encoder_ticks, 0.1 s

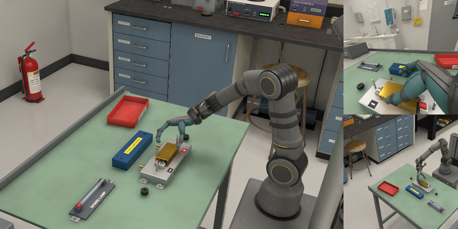R joints 8 11 -22 122 78 63 -62, 456 -10 92, 0 77 -64, 100 0 0, 63, tips 13 2 105, 18 77 106, 3 77 105. Torso joints 467. Base. Camera 43 1015 842, 32 -80 -50, -92 -40 5
2145,2176,1797,3440,2937,2760,1340,63,13,2,105,18,77,106,3,77,105,467,0,0,2048

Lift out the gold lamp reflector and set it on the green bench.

2150,2205,1802,3448,2963,2760,1299,63,13,1,105,18,78,106,3,76,105,467,0,0,2048
